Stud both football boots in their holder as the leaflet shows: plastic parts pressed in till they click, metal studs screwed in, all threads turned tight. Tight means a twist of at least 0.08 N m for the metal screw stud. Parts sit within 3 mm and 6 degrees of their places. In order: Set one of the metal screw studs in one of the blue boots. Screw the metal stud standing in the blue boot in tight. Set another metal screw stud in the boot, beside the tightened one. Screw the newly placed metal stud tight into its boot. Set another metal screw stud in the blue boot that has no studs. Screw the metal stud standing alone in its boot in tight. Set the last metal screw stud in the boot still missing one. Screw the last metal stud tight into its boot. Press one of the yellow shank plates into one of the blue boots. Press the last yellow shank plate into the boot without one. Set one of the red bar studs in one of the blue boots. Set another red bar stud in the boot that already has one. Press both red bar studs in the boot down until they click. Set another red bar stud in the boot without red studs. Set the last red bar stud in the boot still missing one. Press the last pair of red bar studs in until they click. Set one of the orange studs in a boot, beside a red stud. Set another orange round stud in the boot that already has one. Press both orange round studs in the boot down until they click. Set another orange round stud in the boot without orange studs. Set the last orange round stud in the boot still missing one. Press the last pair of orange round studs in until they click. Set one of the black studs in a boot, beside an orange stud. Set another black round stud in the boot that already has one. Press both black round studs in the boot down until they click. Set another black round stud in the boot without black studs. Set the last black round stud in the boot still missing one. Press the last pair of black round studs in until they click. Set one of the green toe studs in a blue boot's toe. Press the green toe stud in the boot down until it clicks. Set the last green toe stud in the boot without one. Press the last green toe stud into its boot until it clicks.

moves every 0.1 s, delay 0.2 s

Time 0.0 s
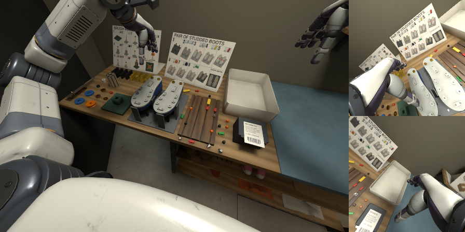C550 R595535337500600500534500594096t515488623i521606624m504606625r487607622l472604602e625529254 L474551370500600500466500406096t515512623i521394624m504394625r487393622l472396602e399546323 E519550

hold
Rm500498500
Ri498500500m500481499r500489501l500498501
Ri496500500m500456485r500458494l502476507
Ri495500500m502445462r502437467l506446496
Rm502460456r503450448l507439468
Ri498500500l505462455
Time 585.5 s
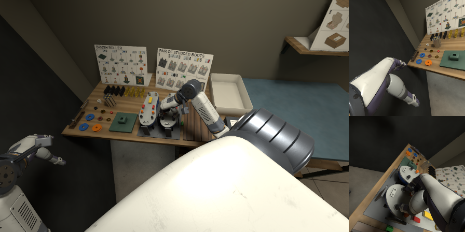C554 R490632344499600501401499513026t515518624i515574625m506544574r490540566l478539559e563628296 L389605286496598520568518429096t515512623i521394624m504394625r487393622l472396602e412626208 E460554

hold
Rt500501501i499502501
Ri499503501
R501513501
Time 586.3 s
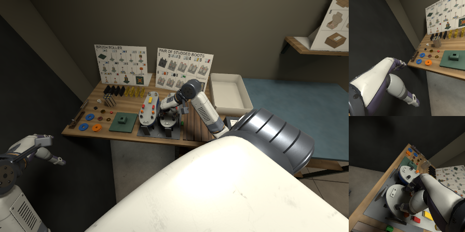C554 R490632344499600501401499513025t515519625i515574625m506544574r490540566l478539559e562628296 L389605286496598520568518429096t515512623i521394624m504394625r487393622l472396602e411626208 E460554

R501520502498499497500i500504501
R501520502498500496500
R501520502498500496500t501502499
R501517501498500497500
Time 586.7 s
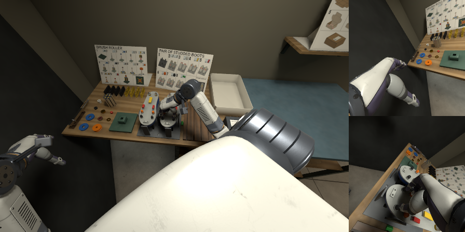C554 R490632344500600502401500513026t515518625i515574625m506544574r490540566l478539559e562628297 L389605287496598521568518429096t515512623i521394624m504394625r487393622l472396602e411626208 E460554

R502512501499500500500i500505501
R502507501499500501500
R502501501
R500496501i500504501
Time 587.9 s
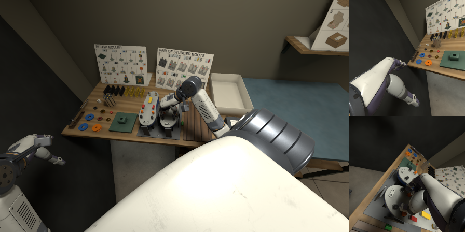C554 R490628343500600501401500513026t516519625i515575625m506544574r490540566l478539559e562627298 L389605286496598520568518429096t515512623i521394624m504394625r487393622l472396602e411626207 E460554

R531491508499524500500e524495488
R540504510498533500500
R544516510498538501500
R540523508498539501500
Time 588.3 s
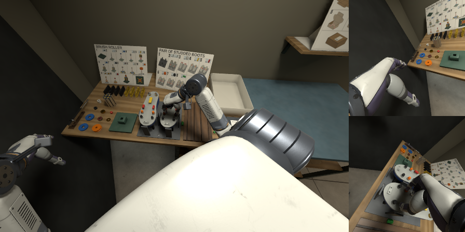C554 R496625345500600499404500528025t515519625i515575625m506544574r490540566l478539559e567626296 L389605286496598520568518429096t515512623i521394624m504394625r487393622l472396602e412626207 E460554

R535529506499539501500
R529533503499539501500
R523536499499539501500e493504447
R518538497499540501500e501498455
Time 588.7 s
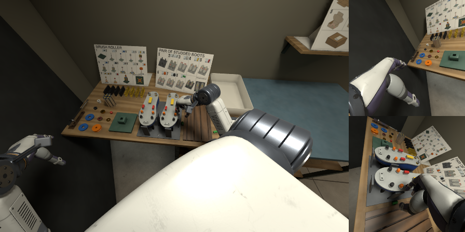C554 R512633348497600497431500572025t515519625i515574625m506544574r490540566l478539559e571629278 L389605286496598520568518429096t515512623i521394624m504394625r487393622l472396602e411626207 E460554

R511540494500539501500e504496463
R505539492500537502500e498497470
R499533493500531502500e494499479
R497524495500522501500e494500489
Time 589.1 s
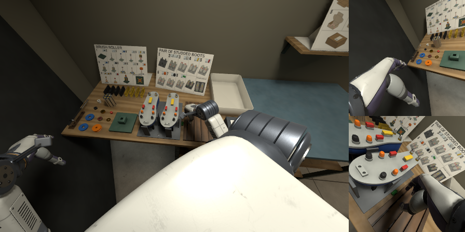C554 R520647347494600498477501597025t515519625i515574625m506544574r490540566l478539559e570629260 L389605286496598520568518429096t515512623i521394624m504394625r487393622l472396602e412626207 E460554

R497513497501512500500e496501495
R499506498e498501498
R500501500500501500500
hold
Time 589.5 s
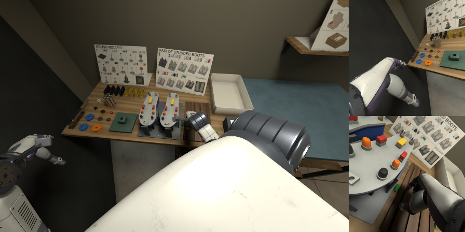C554 R519657345491600501509500600025t515519625i515574625m506544574r490540566l478539559e568629254 L389605286496598520568518429096t515512623i521394624m504394625r487393622l472396602e412626207 E460554

hold
R493501508e503501515
R487502516e504502528
R484507521500499500500e500504530
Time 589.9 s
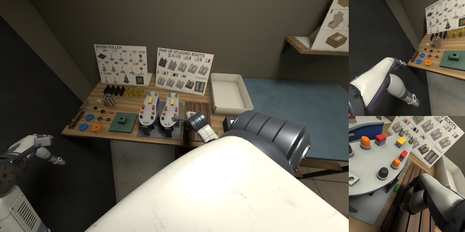C554 R519657345491600501510500599025t515519625i515574625m506544574r490540566l478539559e568629254 L389605286496598520568518429096t515512623i521394624m504394625r487393622l472396602e412626207 E460554

R486513519
R491516512
R495516505
R498514500
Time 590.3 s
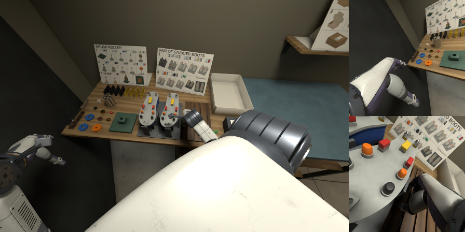C554 R514660351491600500509500600025t515519625i515574625m506544574r490540566l478539559e567631263 L389605286496598520568518429096t515512623i521394624m504394625r487393622l472396602e412626206 E460554

R500512500
hold
hold
R500500500
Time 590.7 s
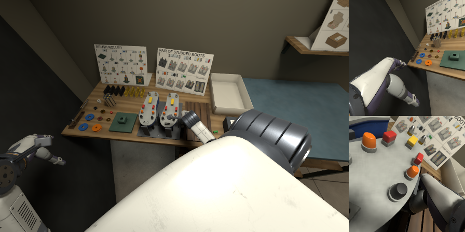C554 R513665353491600500509500600025t515519625i515574625m506544574r490540566l478539559e566631264 L389605286496598520568518429096t515512623i521394624m504394625r487393622l472396602e412626207 E460554

hold
hold
Rt500506500i500496500
hold
Rt500506500i500496500
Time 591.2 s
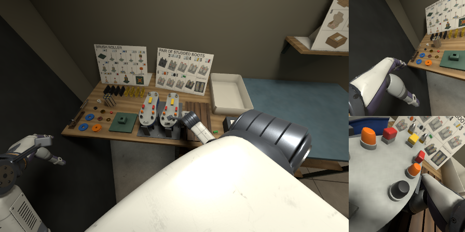C554 R513666353491600501509500600024t515520625i515574625m506544574r490540566l478539559e566631263 L389605286496598520568518429096t515512623i521394624m504394625r487393622l472396602e412626207 E460554

Rt500505500i500496500
Rt500506500i500496500
Rt500503500i500495500
Rt500504498i500496499
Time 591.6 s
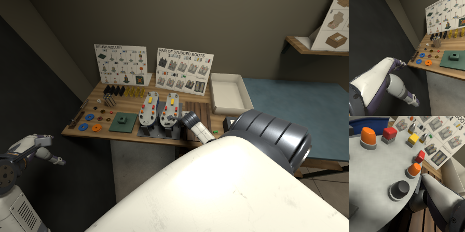C554 R513666353491600501509500600015t515526625i515570625m506544574r490540566l478539559e566631263 L389605286496598520568518429096t515512623i521394624m504394625r487393622l472396602e412626207 E460554

Rt501510497i501491498m500500497r500500498l501501498
Rt502515495i502487496r500500497
Ri502487496m500500497l501501497
Rt501515496i502486496m500500497r500500497
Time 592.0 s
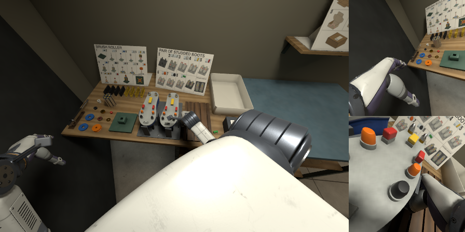C554 R513666353491600501509500600013t515528624i515568625m506544573r490540565l479539558e566631263 L389605286496598520568518429096t515512623i521394624m504394625r487393622l472396602e412626207 E460554

Rm500500497r500500497l500500498
Rt501514497m500500497l500500498
Rm500500497r500500497l500500498
hold
R500499500t501514496m500500497r500501497l500501498
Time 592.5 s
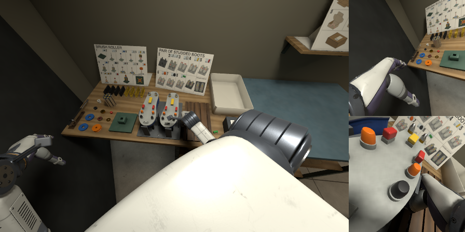C554 R513666353491600501509500600013t515528624i516568625m507544568r490540561l479540555e566631263 L389605286496598520568518429096t515512623i521394624m504394625r487393622l472396602e412626207 E460554

R500493500
R500486500500499500500m500500497l500501498
R502479501500498498500m500501498r500501499
R506475501499496496500
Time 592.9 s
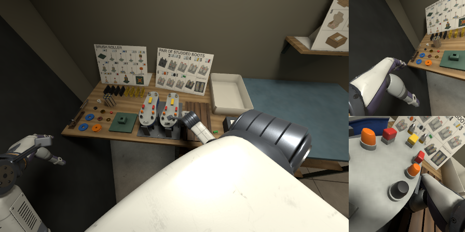C554 R513665353491600501509500600013t515529624i516568625m507544565r490541557l478541552e566631264 L389605286496598520568518429096t515512623i521394624m504394625r487393622l472396602e412626207 E460554

R518478503499491489500
R531485505498484481500r499501499
R544493507499479475500e547477527
R550498508501477473500
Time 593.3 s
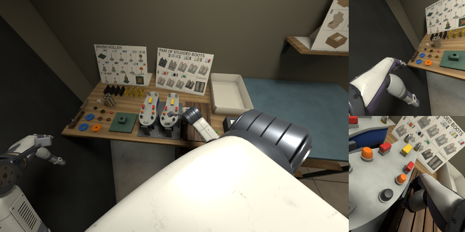C554 R516657353497600500503500600013t515529624i516568625m507545563r490542557l478541551e569630268 L389605286496598520568518429096t515512623i521394624m504394625r487393622l472396602e412626207 E460554

R549503507503477473500
R543505506504479476500
R534507504505482481500
R526509502505486485500
